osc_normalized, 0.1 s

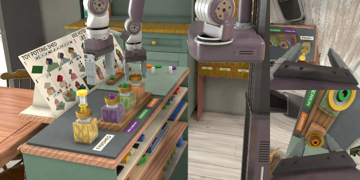R 384 -79 990, 0 0 -100, 90 43 0, 68. L 414 394 1154, 1 0 -100, 34 94 0, 94. Base. Camera 120 1490 1534, 16 -92 -36, -99 -15 -4

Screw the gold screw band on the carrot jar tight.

[0.000, 0.000, 0.000, 0.007, 0.001, 0.332, -0.45, 0.000, 0.000, 0.000, 0.000, 0.000, 0.000, -1.00, 0.000, 0.000, 0.000]
